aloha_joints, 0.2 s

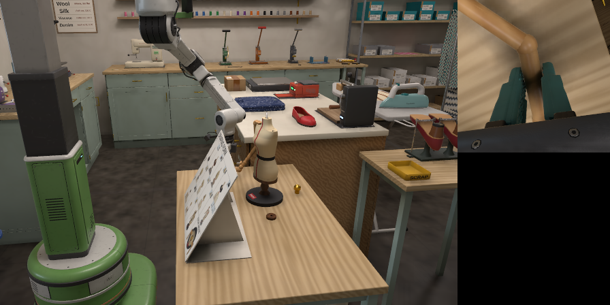R joints -72 69 137 105 -50 -55 -34, 578 81 38, 1 0 -100, 35 94 0, 22. Torso joints 569. Base. Camera 387 -1351 654, 13 93 -35, 99 -14 -1
[-1.262, 1.196, 2.392, 1.827, -0.872, -0.965, -0.594, 0.23, 0.569, 0.000, 0.000, 0.000]

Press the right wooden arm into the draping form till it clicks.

[-1.258, 1.202, 2.415, 1.843, -0.865, -0.961, -0.571, 0.00, 0.569, 0.000, 0.000, 0.000]
